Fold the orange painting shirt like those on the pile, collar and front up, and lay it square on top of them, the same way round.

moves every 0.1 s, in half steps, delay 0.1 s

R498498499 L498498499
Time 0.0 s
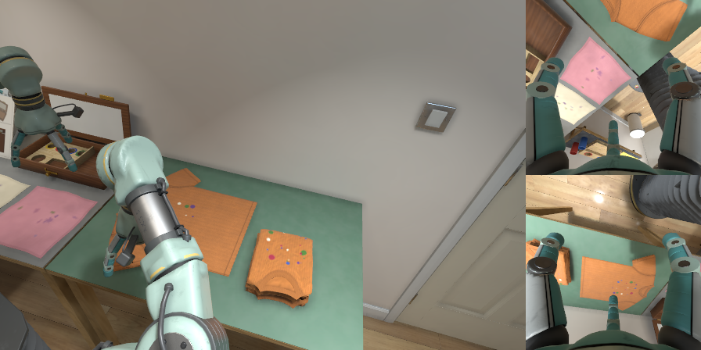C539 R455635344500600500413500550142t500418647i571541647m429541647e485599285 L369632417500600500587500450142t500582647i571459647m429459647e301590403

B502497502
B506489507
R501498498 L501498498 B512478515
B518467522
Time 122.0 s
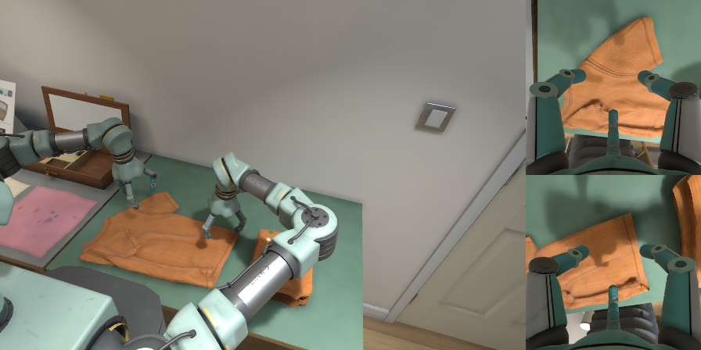C539 R484681408492599507532510406081t500453647i543525647m457525647e535616351 L413681437511599502573491568081t500547647i543475647m458475647e346626402

R509508516493538496500t500505500i496498500m507496500 L523508544497462505500t500495500i493504500m504503500
R509512516493536496500t500505500i495497500m504498500 L522510543497464505500t500495500m504503500
R510514514495536497500t500505500m504497500 L523512542497464505500t500495500m505502500
R508514513495534497500t500505500i495497500m504497500 L521514541498466506500t500495500i496502500m505502500
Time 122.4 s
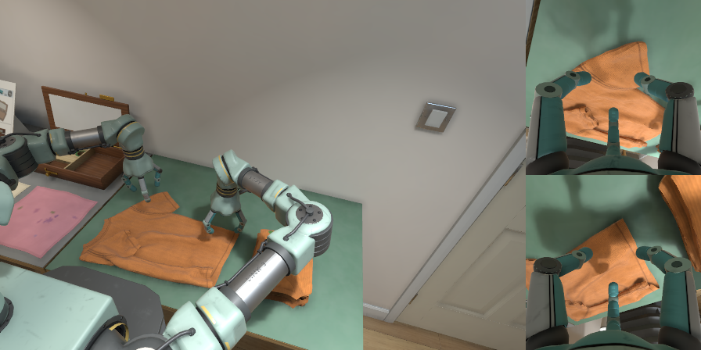C539 R485683410495600505512505401068t500459647i537522647m463521647e532617353 L417683444507600502558494582068t500541647i537479647m462478647e355626404

R508514513495532497500t500505500i495497500m504497500 L520516538498466506500t500495500i496503500m505502500
R507516512494530498500t500504500i495497500m505498500 L519518537498470506500t500495500i496503500m504503500
R507520512494530498500t500505500i495497500m505498500 L517520533498470506500t500495500i496503500m505503500
R505522511497528498500i495497500m505498500 L515520532499472504500i495502500m505503500
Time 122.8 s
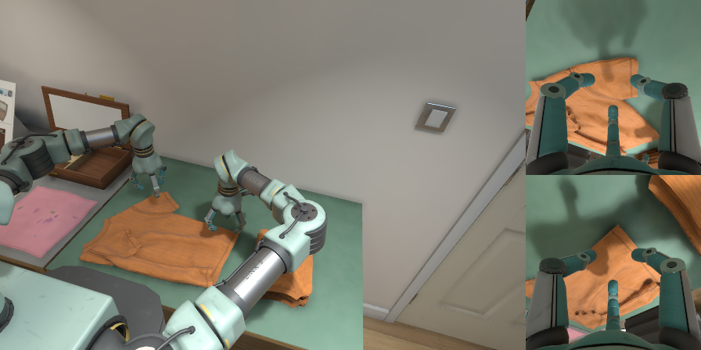C539 R487685413497600502494502400056t500465647i532518647m468519647e531619355 L420686451504600501542498591057t500534647i533482647m467481647e364627405

R506522509497526498500t500504500i495497500m505497500 L514520529498474503500t500497500i495502500m505503500
R504520508497522498500t500502499i497498499m502499499 L514520526499478502500t500498500i495502500m504503500
R503520507497520498500t500507498i492495497m507495498 L512520522499480502500t500495499i495503499m505503499
R502514504t500501500i499500500m502499500 L508514513t500499500i498501500m502501500
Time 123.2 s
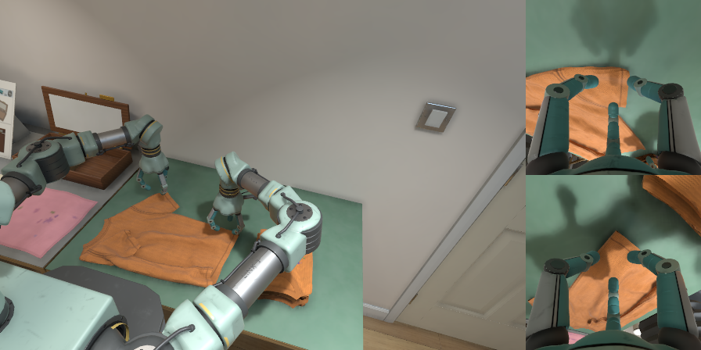C539 R488689414499600500480500402046t500470646i526515647m472516646e529621357 L423690456502600500529500596046t500531647i527484647m473484647e373629404

Rt500499501 L504508505
Rt500497501
hold
Ri501500500
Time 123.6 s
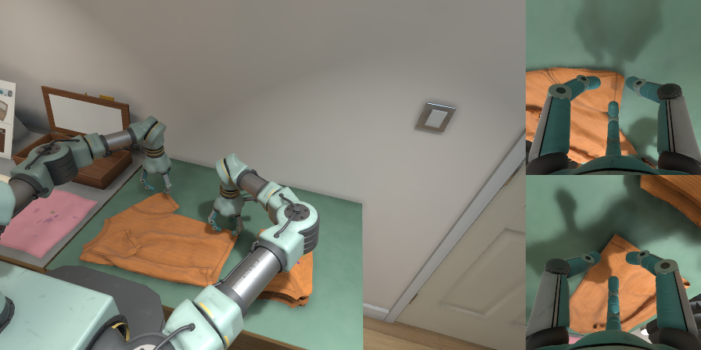C539 R488691415499600499476499403044t500470647i526515647m474515647e529622357 L424691457501600500525500597044t500530646i526485647m474485647e375630404

hold
R498500499
R499508497 L501506496
R501516498 L501516496501500503500
R501524498501502498500 L503524495
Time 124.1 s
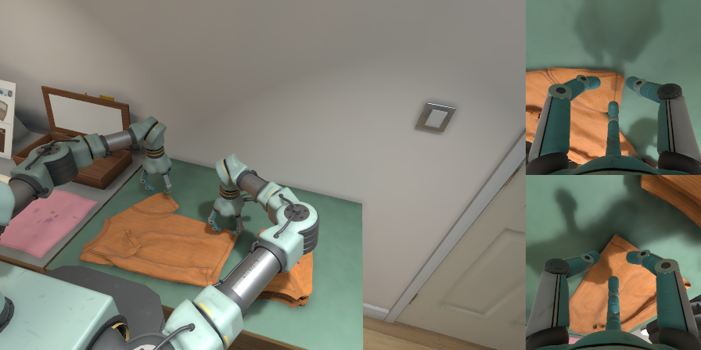C539 R488692415499600499476499403044t500470647i526515647m474515647e529623357 L424693457501600500525500597044t500530646i526485647m474485647e376631404

R503528499 L503526495
R501530498 L503526495
R501528498501500498500 L502526494
R501520498 L502520494
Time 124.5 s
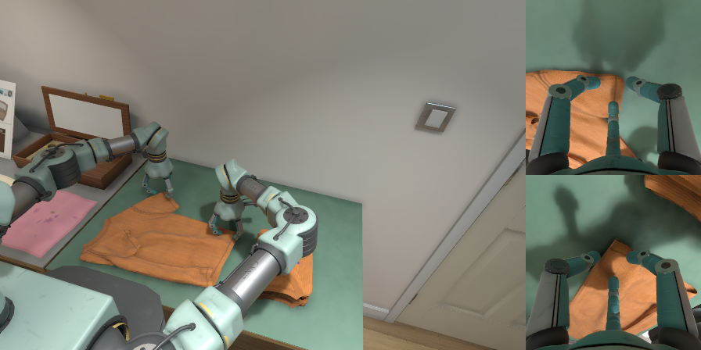C539 R489697415500600500475500403044t500470647i526515647m474515647e528626358 L425697457500600500525500597044t500530647i526485647m474485647e377633404

R499514497 L501514496
R499510497 L499508494
R499508497 L498508496
R498506499 L498508496
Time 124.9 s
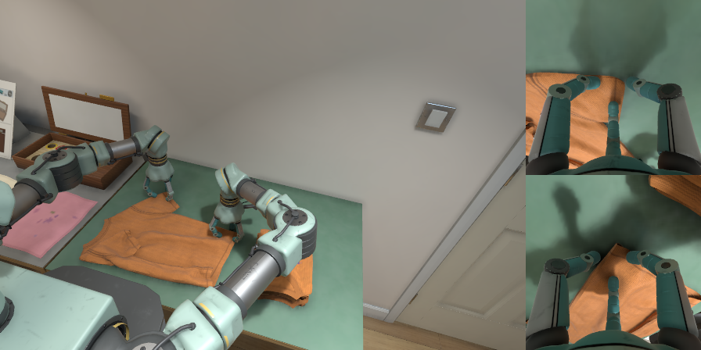C539 R489699415500600500475500403044t500470647i526515647m474515647e528627358 L425699457500600500525500597044t500530647i526485647m474485647e378634404

R498506499 L498508496
R498506499 L498506496
L498506496
Rm499500500
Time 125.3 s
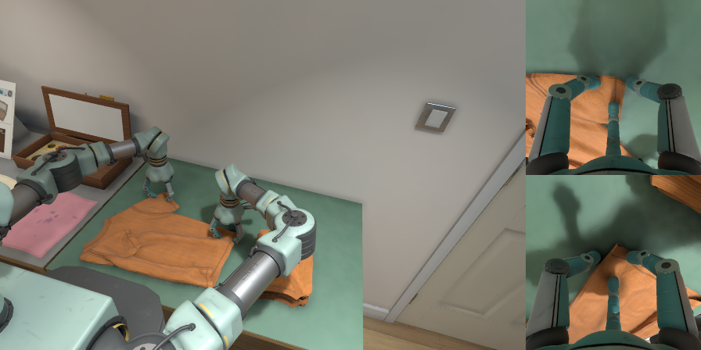C539 R489700415500600500475500403044t500470647i526515646m474515646e528627358 L425700457500600500525500597043t500530647i526485646m474486646e378635404

Rt500503500i498499500m501499500
R498504496t500504499i495497499m504497499 L498506496t500496499i495503499m505502499
Rt500503500i498499500m502498500 L499506494t500497500i497501500m503501500
R496504495t500502500i498499500m502499500 Lt500498499i497502499m503502499
Rt500506498i494497498m507496498 L499504494t500492498i491505497m509505497
